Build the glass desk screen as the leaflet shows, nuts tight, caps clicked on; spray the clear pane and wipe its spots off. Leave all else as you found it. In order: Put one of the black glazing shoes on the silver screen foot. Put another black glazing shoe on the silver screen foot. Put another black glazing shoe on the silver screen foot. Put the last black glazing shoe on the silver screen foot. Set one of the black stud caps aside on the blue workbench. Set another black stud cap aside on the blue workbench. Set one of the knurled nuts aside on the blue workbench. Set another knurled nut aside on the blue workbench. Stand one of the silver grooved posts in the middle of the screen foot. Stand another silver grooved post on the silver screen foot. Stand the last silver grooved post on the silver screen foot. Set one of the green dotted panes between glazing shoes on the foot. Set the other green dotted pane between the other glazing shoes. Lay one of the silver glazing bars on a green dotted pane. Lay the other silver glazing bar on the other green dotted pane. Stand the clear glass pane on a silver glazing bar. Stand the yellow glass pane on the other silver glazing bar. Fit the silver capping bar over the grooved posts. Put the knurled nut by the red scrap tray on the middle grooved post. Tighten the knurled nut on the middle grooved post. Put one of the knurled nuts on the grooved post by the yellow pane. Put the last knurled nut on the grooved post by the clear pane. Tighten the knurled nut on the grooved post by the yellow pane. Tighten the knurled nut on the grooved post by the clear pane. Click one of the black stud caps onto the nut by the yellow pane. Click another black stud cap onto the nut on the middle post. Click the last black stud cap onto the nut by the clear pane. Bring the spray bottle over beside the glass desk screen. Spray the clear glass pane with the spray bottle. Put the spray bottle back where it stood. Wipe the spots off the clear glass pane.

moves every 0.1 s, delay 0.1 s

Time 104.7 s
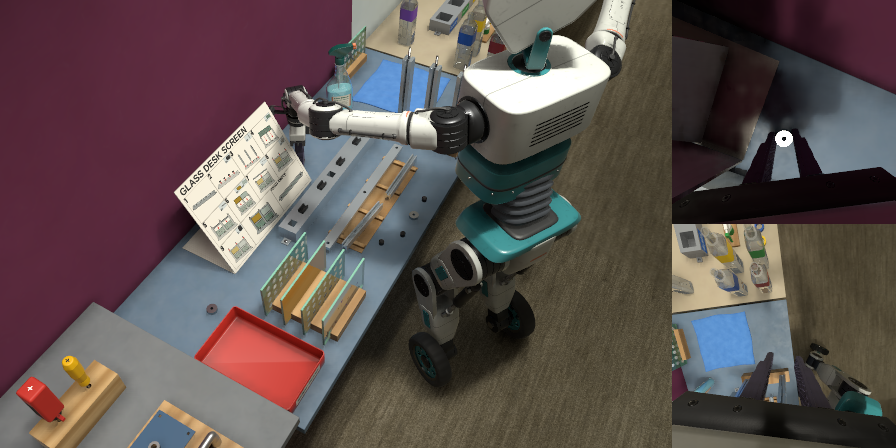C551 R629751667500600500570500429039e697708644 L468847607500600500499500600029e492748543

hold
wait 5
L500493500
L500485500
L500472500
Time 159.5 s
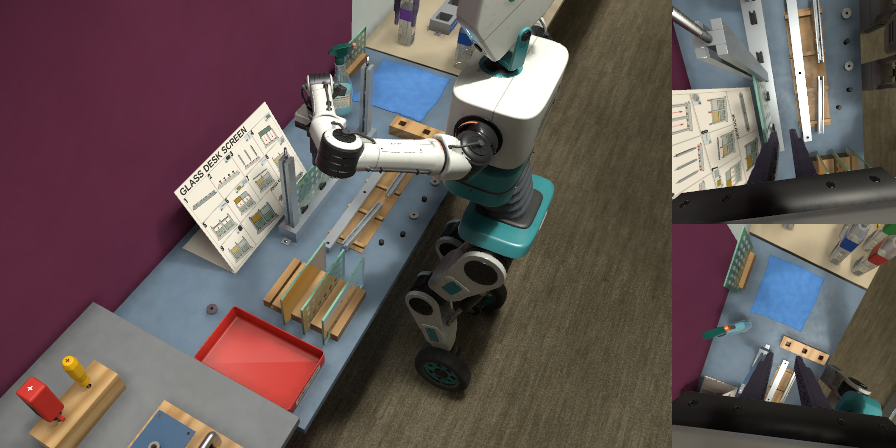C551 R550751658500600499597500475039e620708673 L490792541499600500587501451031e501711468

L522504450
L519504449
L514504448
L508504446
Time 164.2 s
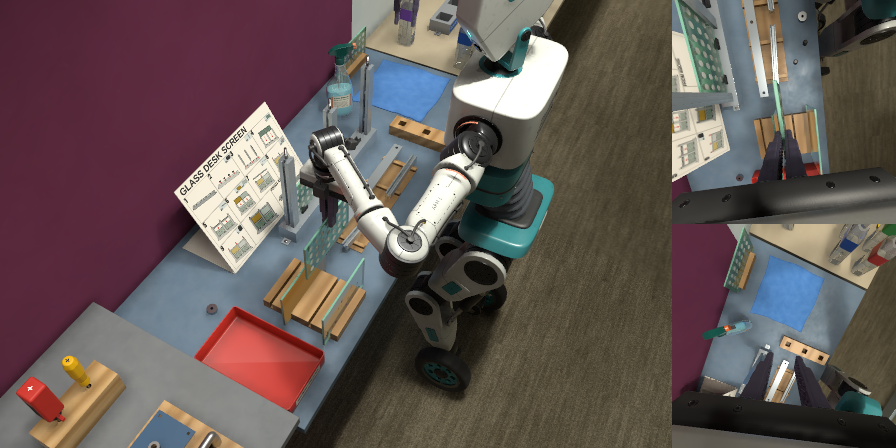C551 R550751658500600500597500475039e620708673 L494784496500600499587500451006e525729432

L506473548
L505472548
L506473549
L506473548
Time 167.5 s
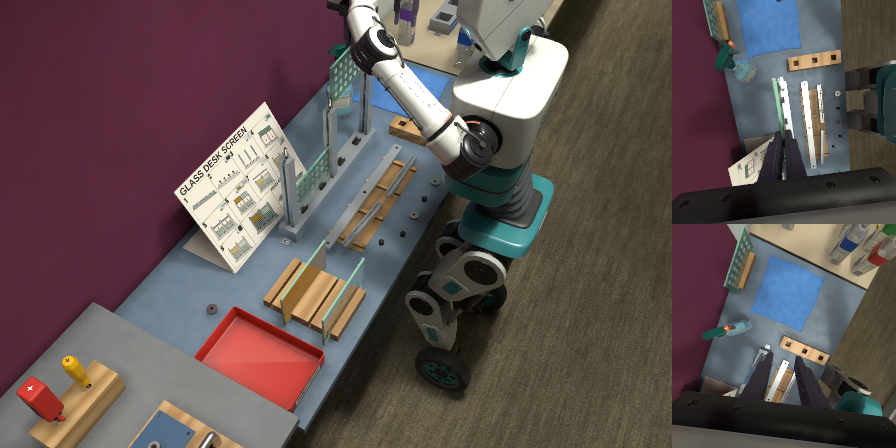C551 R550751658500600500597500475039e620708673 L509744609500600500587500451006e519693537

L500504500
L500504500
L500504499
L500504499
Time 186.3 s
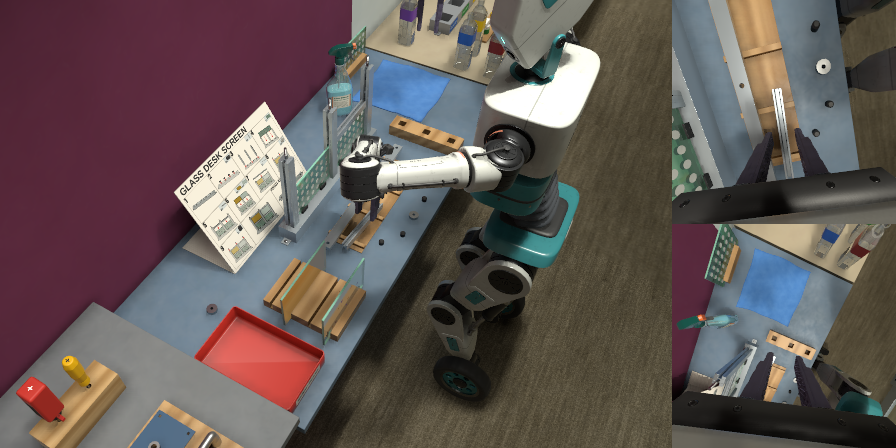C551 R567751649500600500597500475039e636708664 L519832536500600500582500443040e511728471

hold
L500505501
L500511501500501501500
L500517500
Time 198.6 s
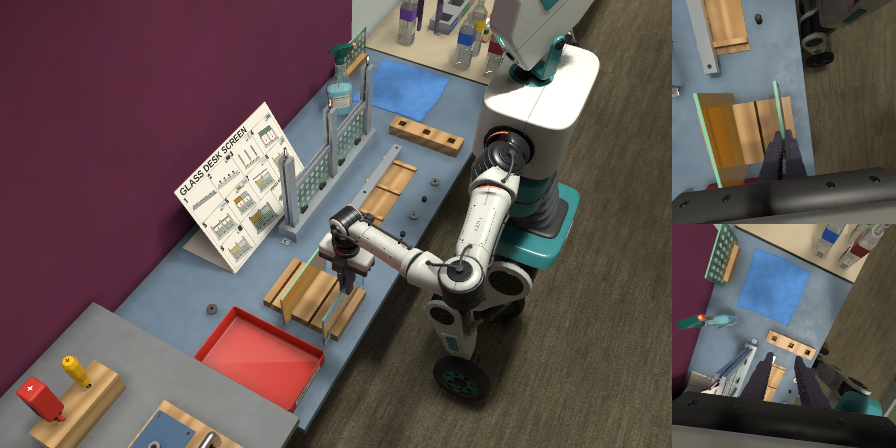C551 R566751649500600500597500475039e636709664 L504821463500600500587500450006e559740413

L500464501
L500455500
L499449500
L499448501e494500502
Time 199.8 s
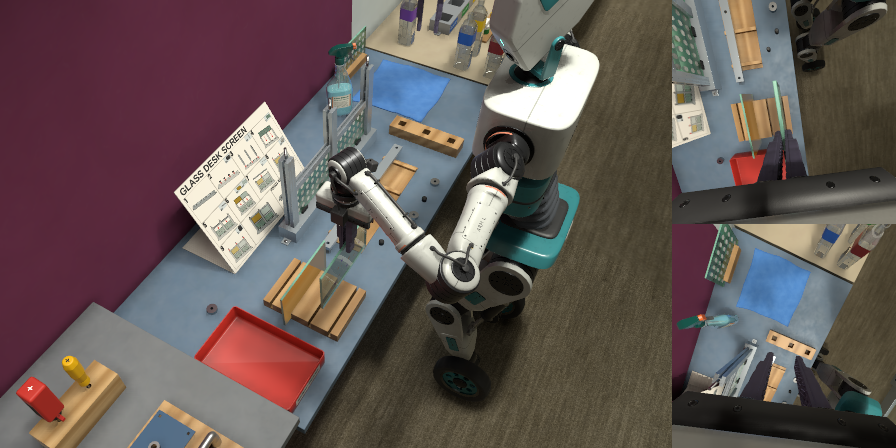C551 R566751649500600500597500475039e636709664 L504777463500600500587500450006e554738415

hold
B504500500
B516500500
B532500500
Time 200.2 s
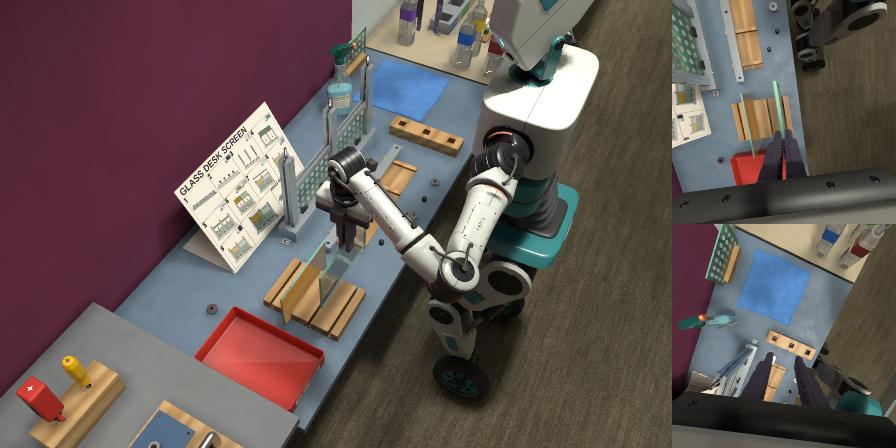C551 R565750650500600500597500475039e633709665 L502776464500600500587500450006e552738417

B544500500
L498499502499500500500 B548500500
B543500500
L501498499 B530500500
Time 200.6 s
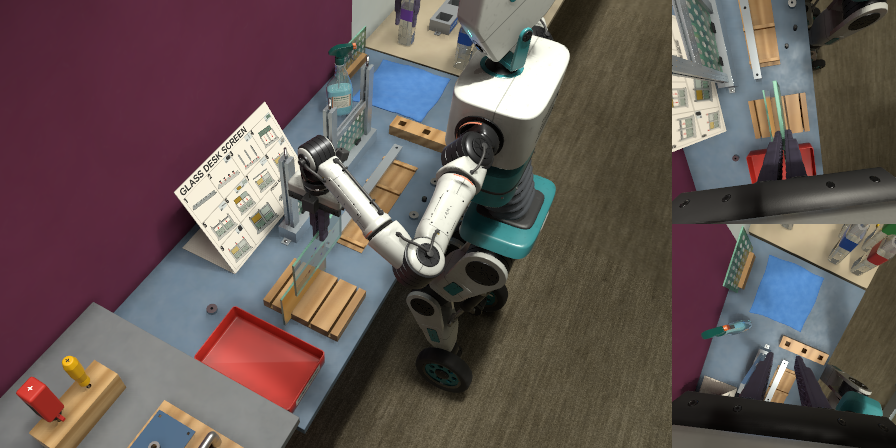C551 R549751659500600500597500475039e621709672 L486777473500600500587500450006e539738424

B513500500
hold
hold
hold
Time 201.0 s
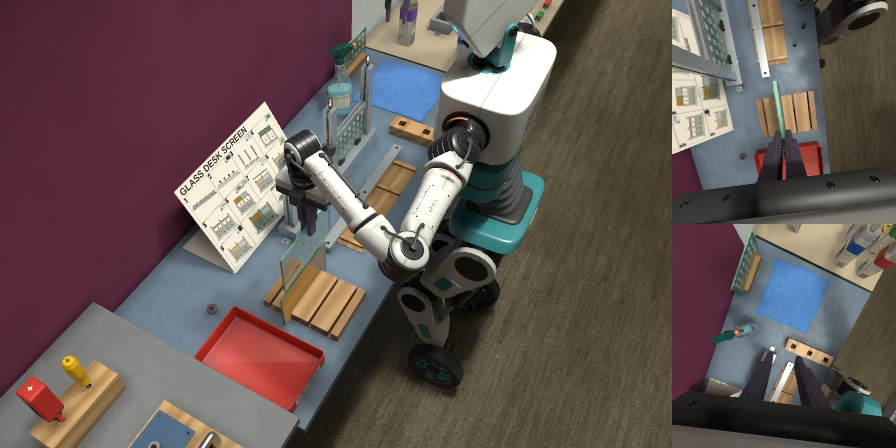C551 R545751661500600500597500475039e614709676 L482776475500600500587500450006e532738428

hold
hold
hold
L502496505
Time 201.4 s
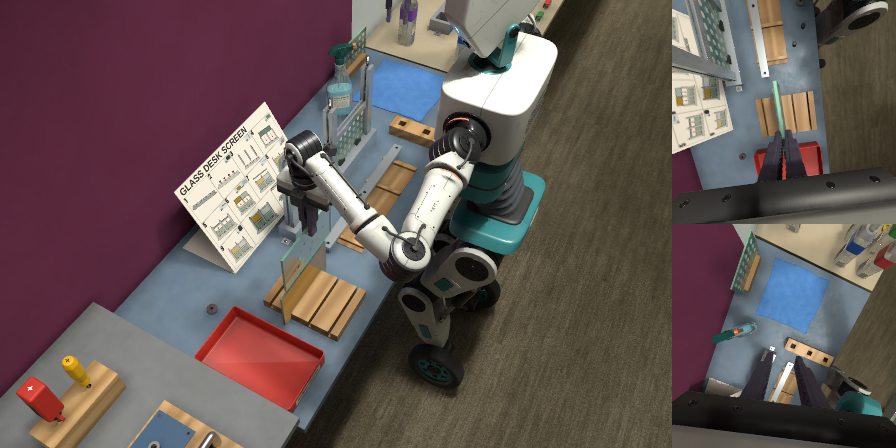C551 R544751661500600500597500475039e614709676 L482777475500600500587500450006e532738428

L503494513
L505489524
L506485534
L508481542
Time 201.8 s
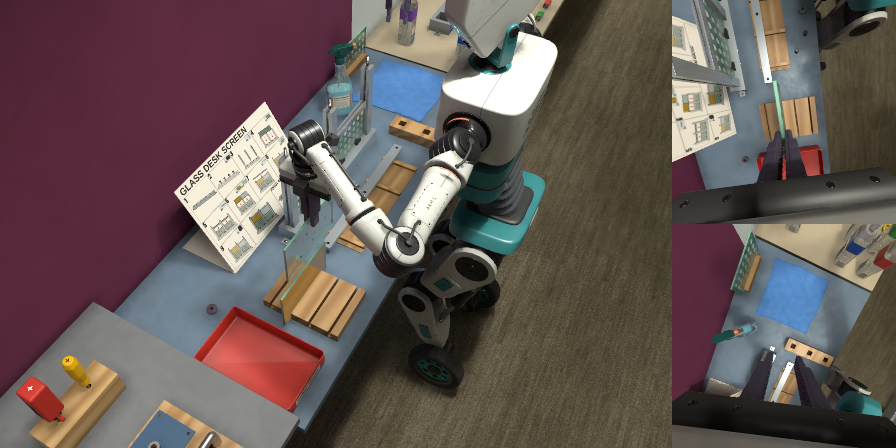C551 R544751661500600500597500475039e614709676 L483773483500600500587500451006e529735429

L509480547
L510480548
L510480548
L510479548e475470528
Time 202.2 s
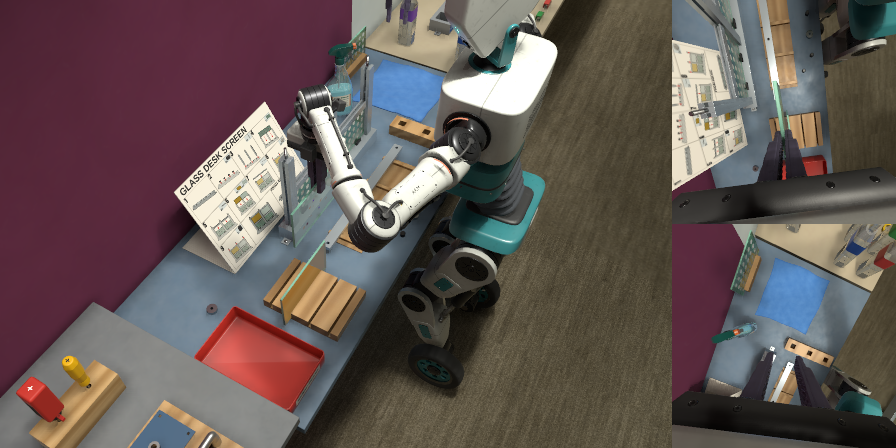C551 R544751661500600500597500475039e614709676 L488764506500600499587500450006e514723441

L510479548
L509479548
L509480548
L509480548
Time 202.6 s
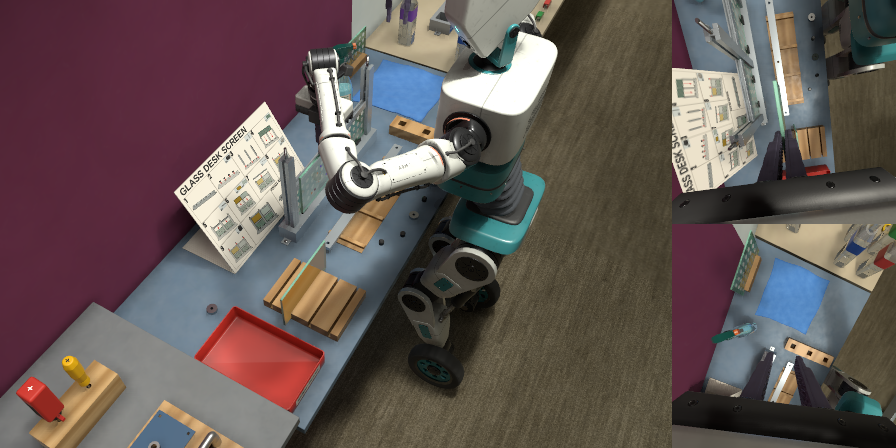C551 R544751661500600500597500475039e614709676 L492757524500600499587499450006e506713452

L510479547e488473540
L510479547e492473541
L509479548e494476543
L509480548e496479545
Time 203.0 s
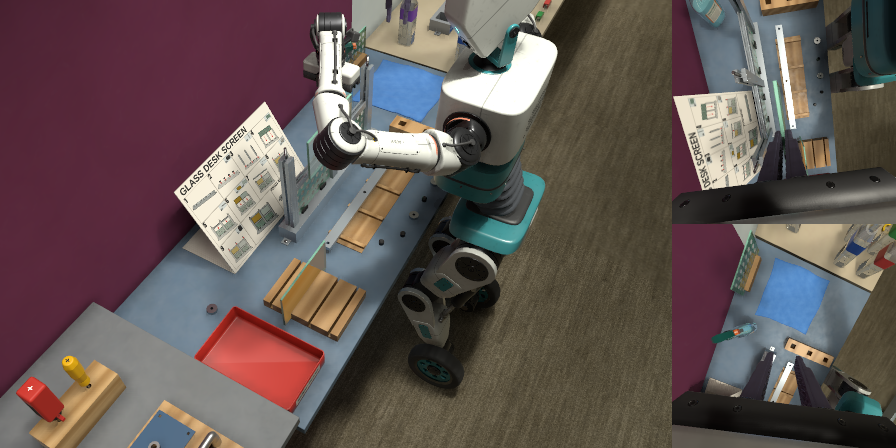C551 R544751661500600500597500475039e614709676 L497747548500600499587499450006e499699476

L510480548e499481545
L510480547e503482545
L510479547e506484546
L509479548e509486547
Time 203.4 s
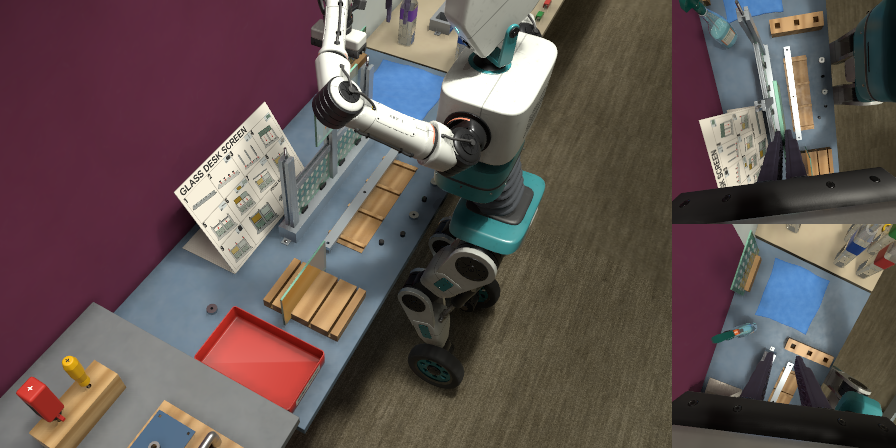C551 R544751661500600500597500475039e614709676 L500740566500600499587499450006e499692491

L509480548e512488547
L510480547e516489547
L510480547e520491548
L509480547e524494550
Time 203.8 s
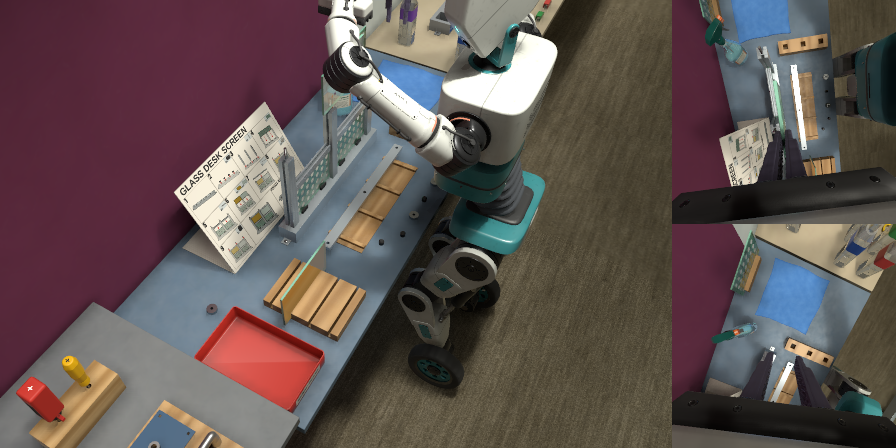C551 R544751661500600500597500475039e614709676 L505730590501600499587499450006e507686519

L509483547e528498550
L508499543e523506543
L506518535e513512530
L503532520e498513510
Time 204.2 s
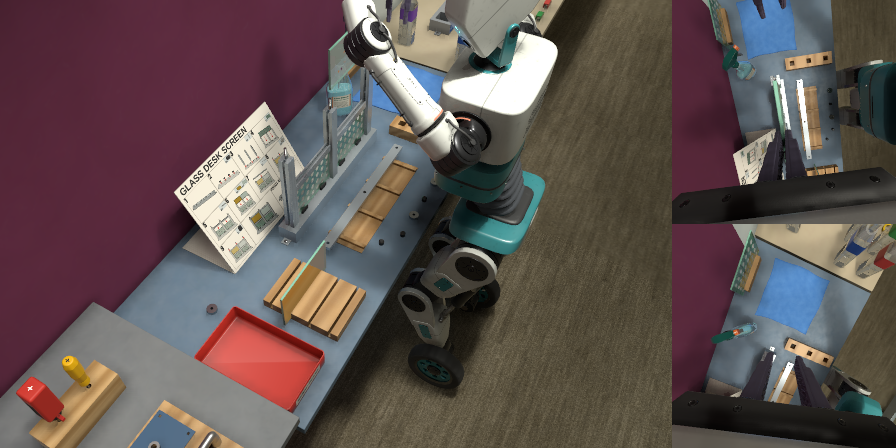C551 R545751661500600500597500475039e614709676 L509730608500600499587500450006e517688538

L500536506e487512495
L499528499e487509492
L499517498e493505494
L500507499
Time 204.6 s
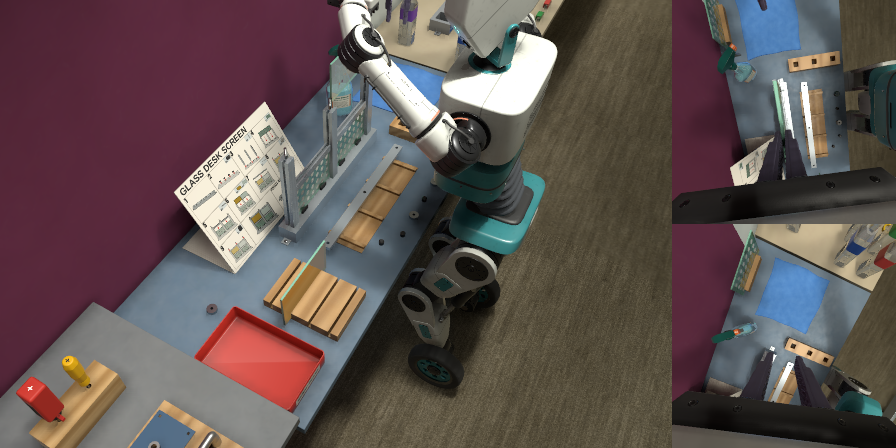C551 R544751661500600500597500475039e614709676 L509743610500600500587500450006e512692536

hold
hold
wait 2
L500500500500499500500
L500502500501499500500
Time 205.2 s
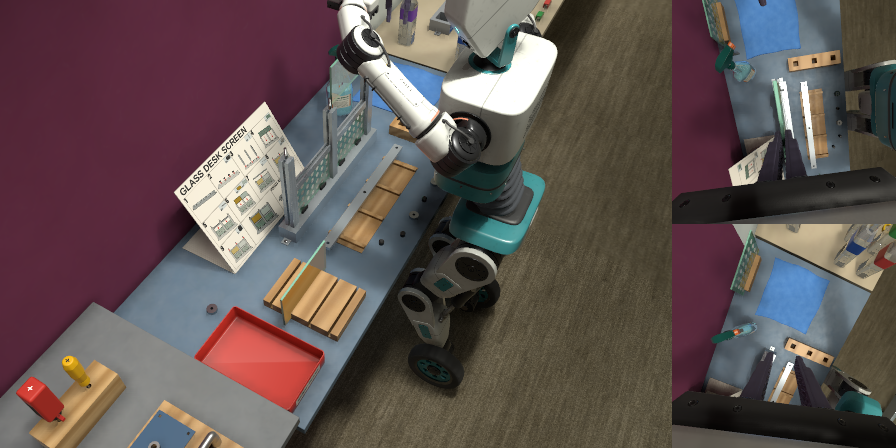C551 R544751661500600500597500475039e614709676 L509743610500600500587500451006e512692536

L500503500
L500503499
L500504499
L500504500
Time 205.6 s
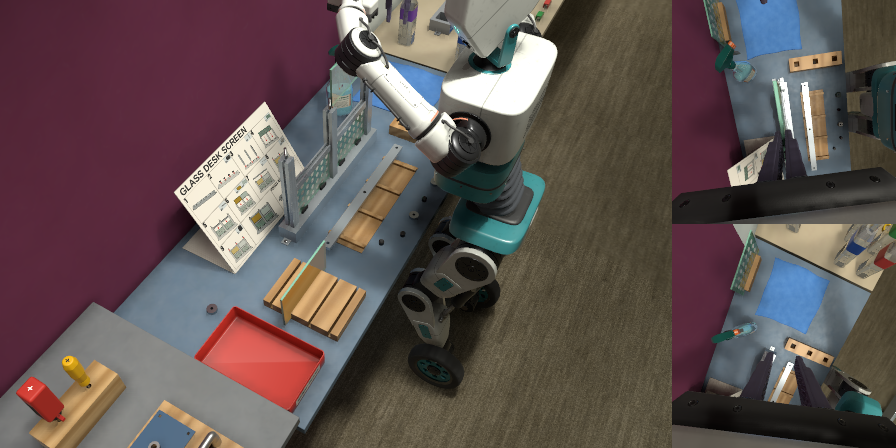C551 R544751661500600500597500475039e614709676 L509745610500600501587500451006e511693535

L500503500
L500503500
L500503500
L500503500
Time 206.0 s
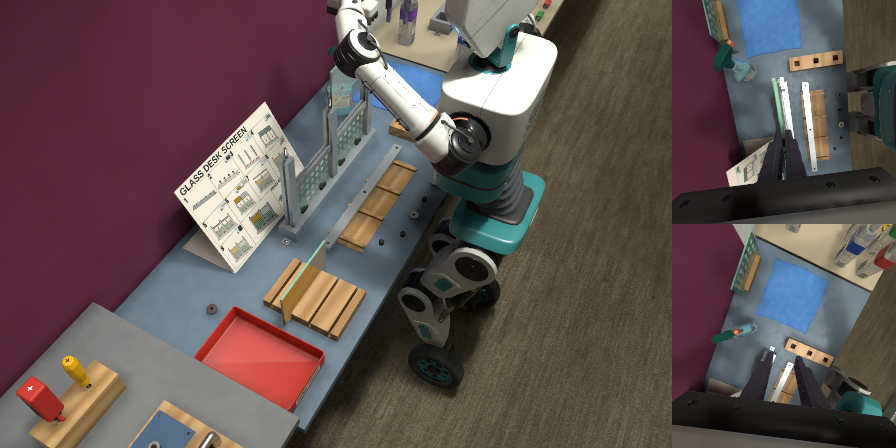C551 R544751661500600500597500475039e614709676 L509748610500600501587500451006e510694535

hold
hold
hold
L501505500
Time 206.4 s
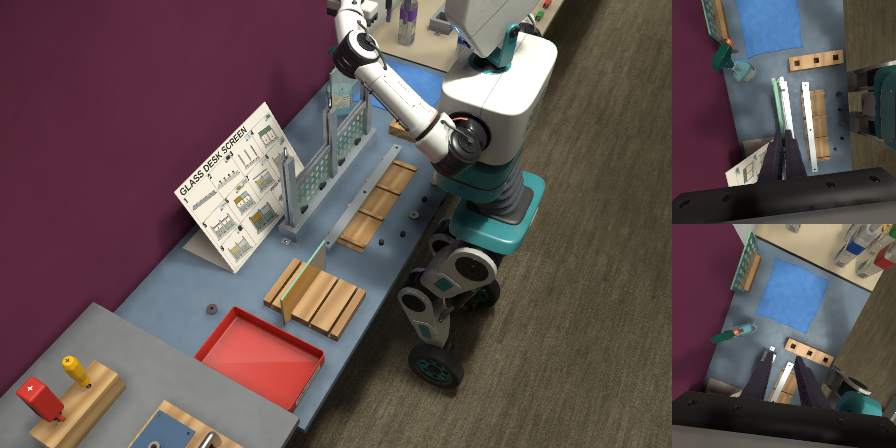C551 R544751661500600500597500475039e614709676 L509748610500600501587500451006e510694535

L501513500
L500523499
L500530499e492510498
L500534500e492512499
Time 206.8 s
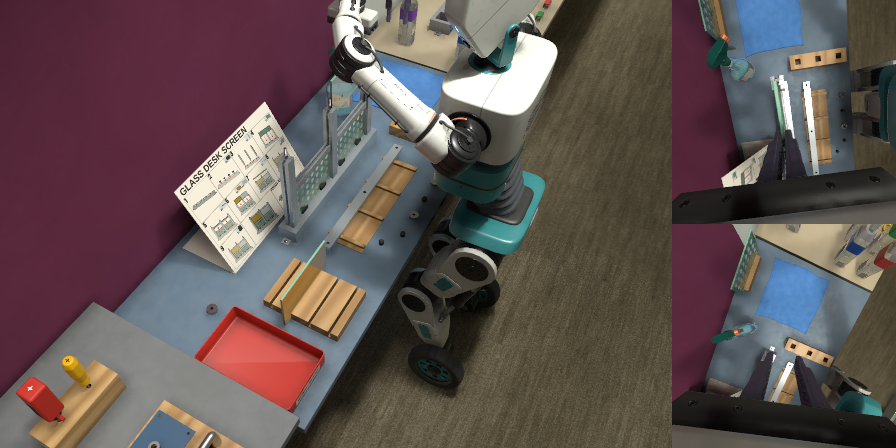C551 R544751661500600500597500475039e614709676 L509756610500600501587500451006e508696534

L500534500e492513499
L500532500e493513500
L500528500e495511502
L500519500499500500500e497509502
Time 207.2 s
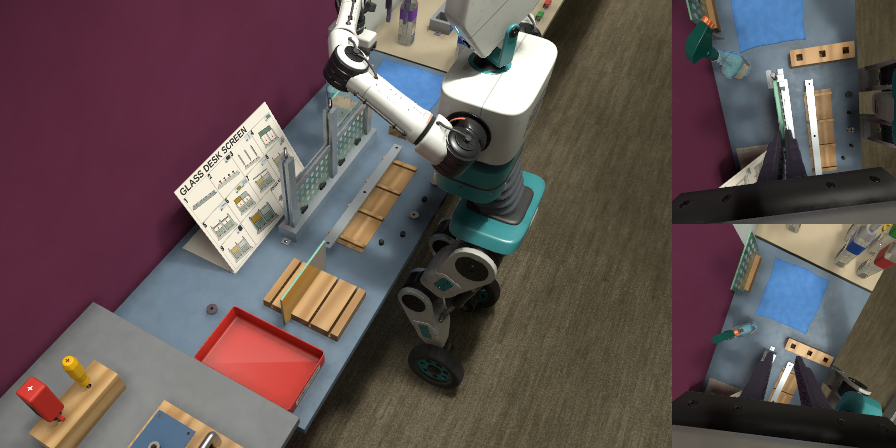C551 R544751661500600500597500475039e614709676 L509772610500600501587500451006e503703534

L501511500e499505501
L501507500e499503499
L500506499e499502500
L500505500e500501500
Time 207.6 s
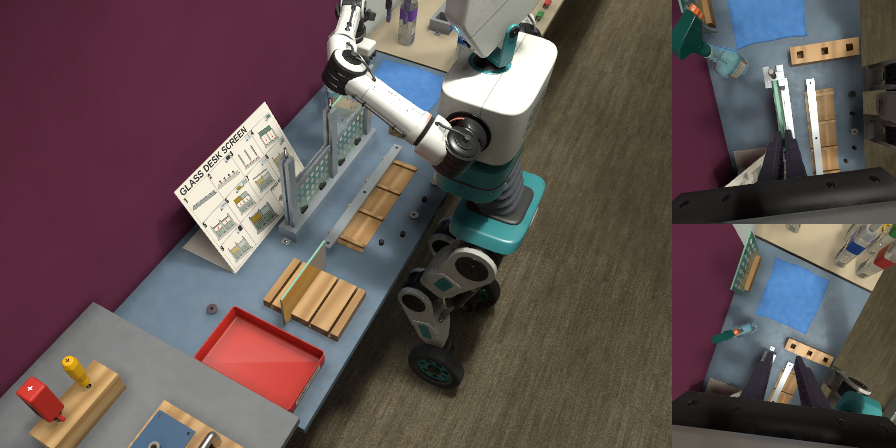C551 R544751661500600500597500475039e614709676 L509777609500600500587500451006e503705535

L500503500
hold
hold
L500499500
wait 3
L500500500500500500516
hold
hold
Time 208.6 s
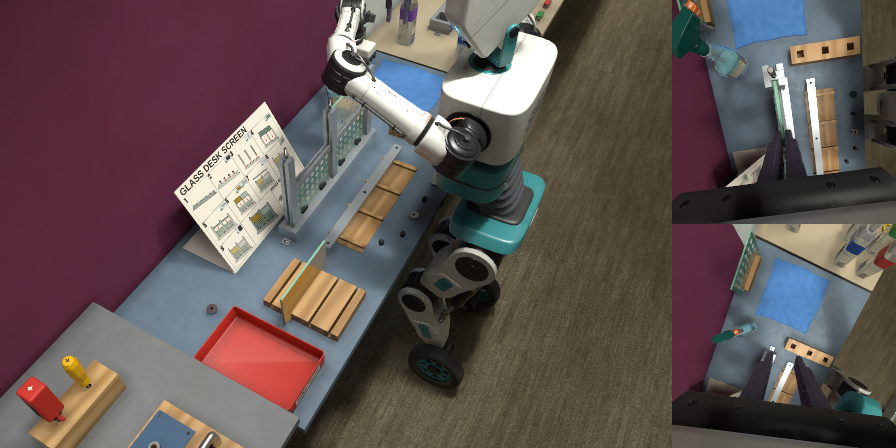C551 R544751661500600500597500475039e614709676 L509778610500600500587500451006e503705535

hold
hold
hold
hold
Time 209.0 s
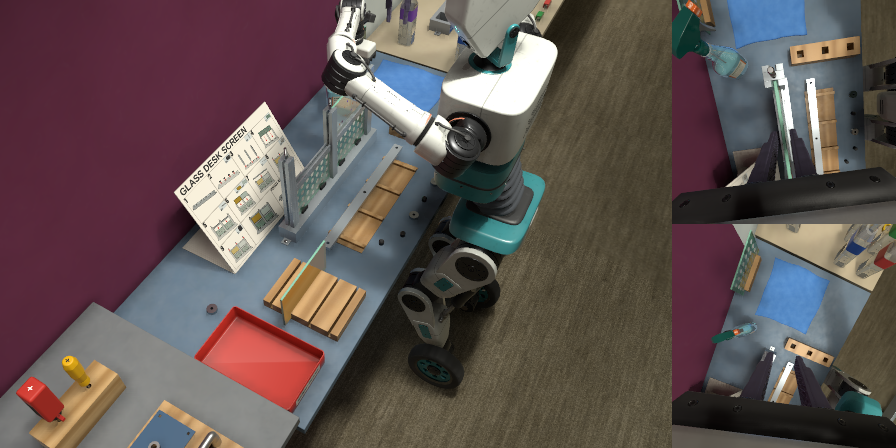C551 R544751661500600500597500475039e614709676 L509778610500600500587500451022e503705535

L500496500
L501490500
L501477499
L500464497
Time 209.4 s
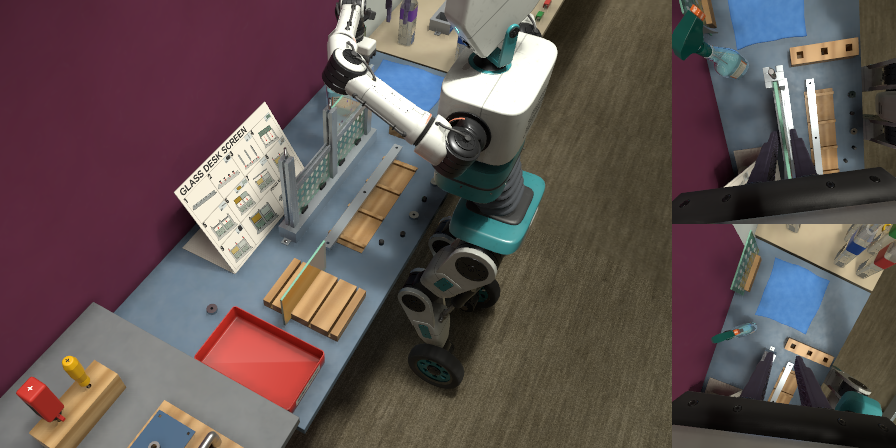C551 R544751661500600500597500475039e614709676 L509773609500600500587500451022e503704534

L500464484e501481484
L501474467500500500510e494481469
L501491455e487489457
L501506449e484498452
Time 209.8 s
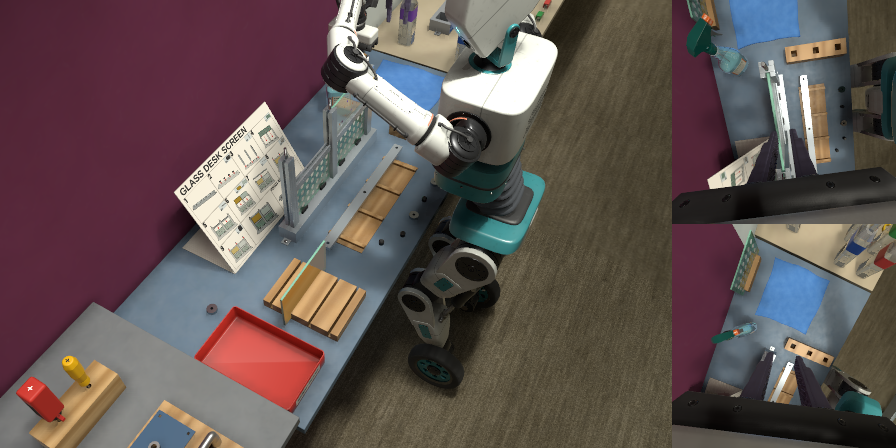C551 R544751661500600500597500475039e614709676 L510762597500600501587501451022e501697522

L501514447e485502450
L501515447e488505451
L501515447e492507451
L500515446e495509450
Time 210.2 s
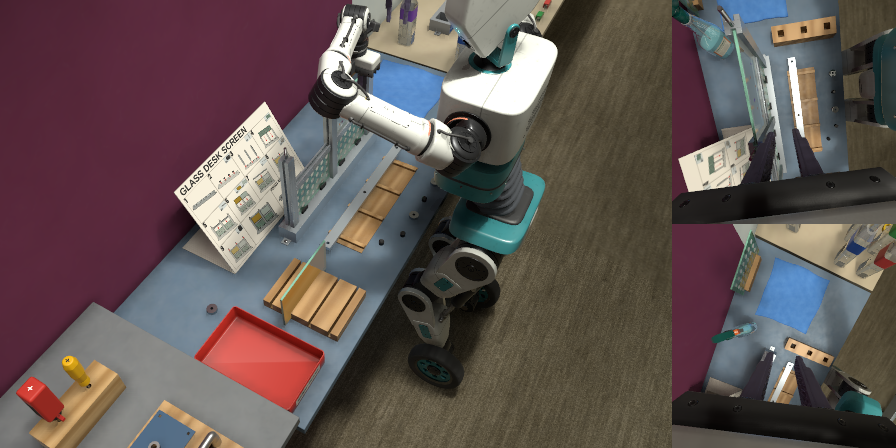C551 R544751661500600499597500475039e614709676 L510767577500600501587501451032e497697505

L499515447e498511449
L497516447e501514449
L494516447e505517448
L492515447e509519448
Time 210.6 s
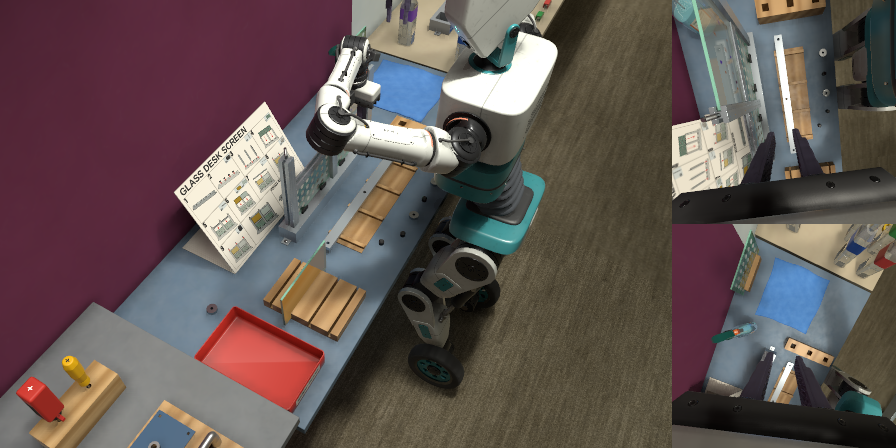C551 R544751661500600499597500475039e614709676 L508774551500600501587501451032e496704476

L490515448e513522448
L488515449e518525449
L485515449e522528452
L483514450e526528455
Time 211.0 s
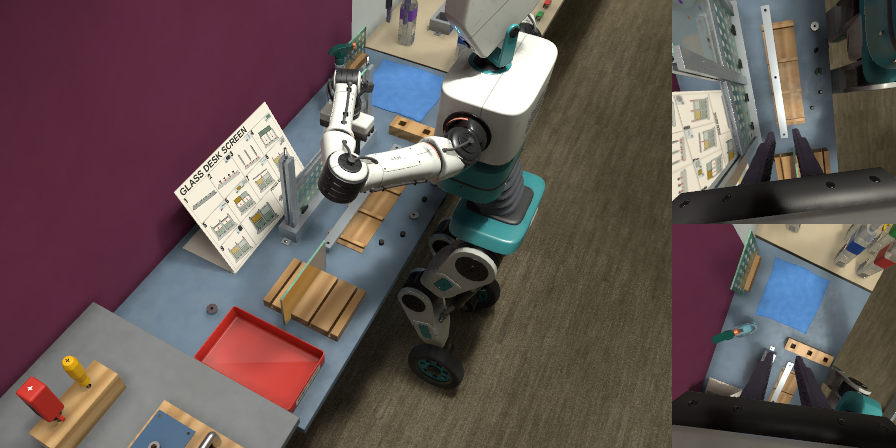C551 R544751661500600499597500475039e614709676 L504780531500600501587500451032e502712458

L481515451
L479515452
L476514452
L475514453
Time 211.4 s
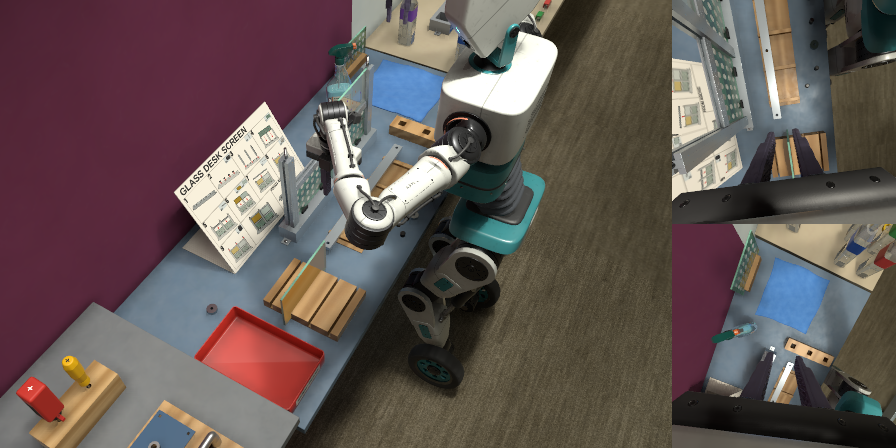C551 R544751661500600500597500475039e614709676 L495786510501600501587500451032e514725439

L475514453
L474515453
L474517454
L476520456e520514491
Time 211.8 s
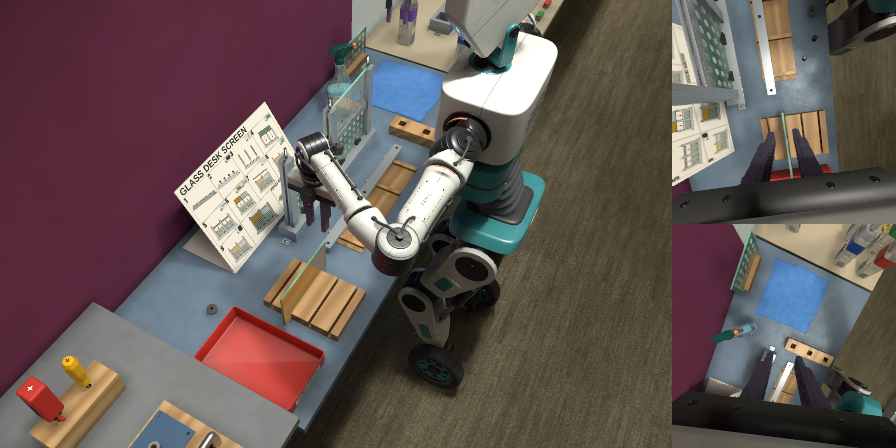C551 R544751661500600500597500475039e614709676 L485793490501600501587500451032e527735430

L482528467
L489536481
L495532492
L498521498499500501500
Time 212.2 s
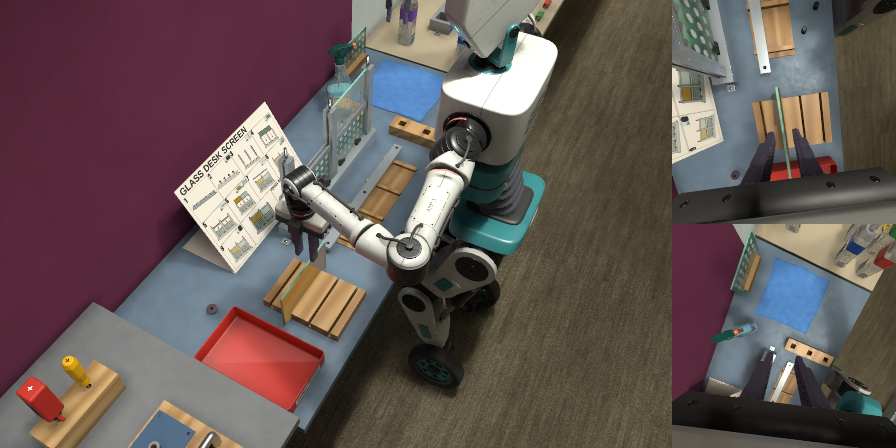C551 R544751661500600500597500475039e614709676 L479807478501600500587499451032e534739427

L499510500
hold
hold
L500505500
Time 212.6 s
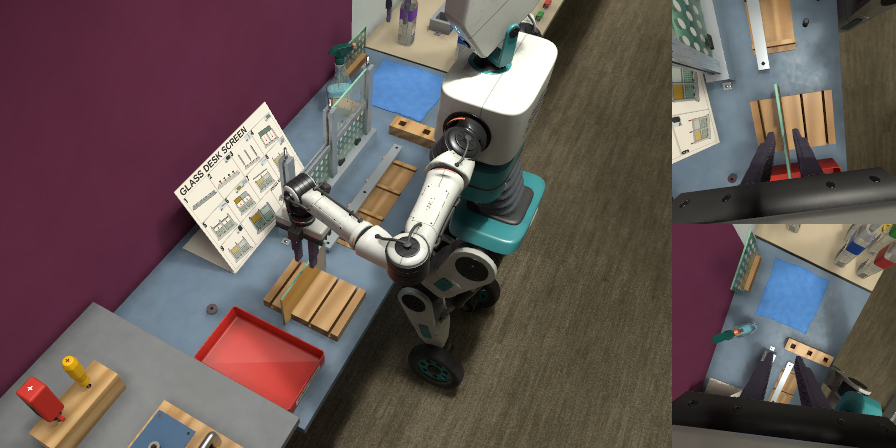C551 R544751661500600500597500475039e614709676 L478810478500600500587500451032e533739427

L499511500
L499519501
L499523501
L499520500500500501500
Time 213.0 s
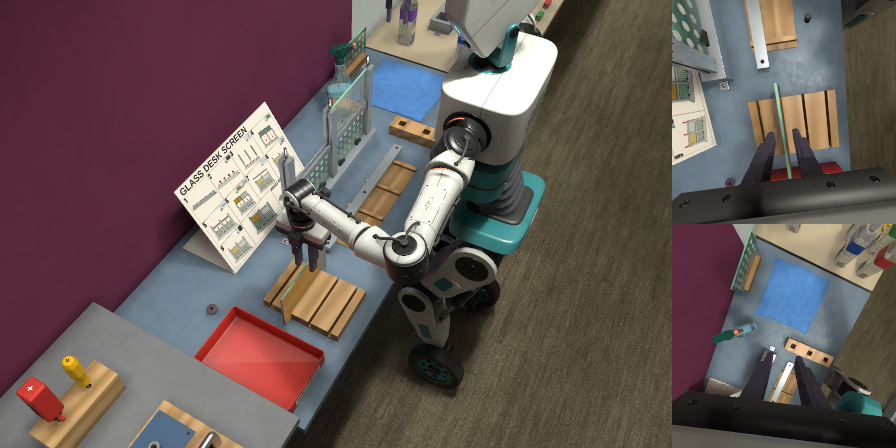C551 R544751661500600500597500475039e614709676 L478817478500600500587500451032e532738428

L500514499
L500507500
hold
hold
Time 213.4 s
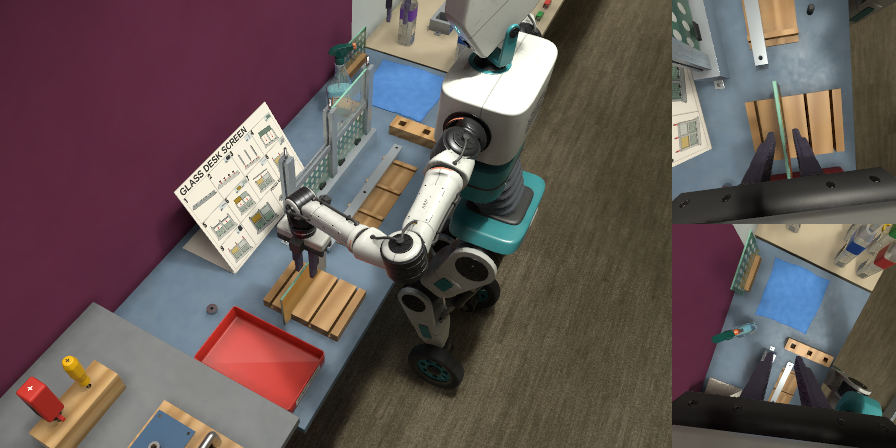C551 R544751661500600500597500475039e614709676 L478821478499600500587500451032e532738428

L500500500500500500468
hold
hold
hold
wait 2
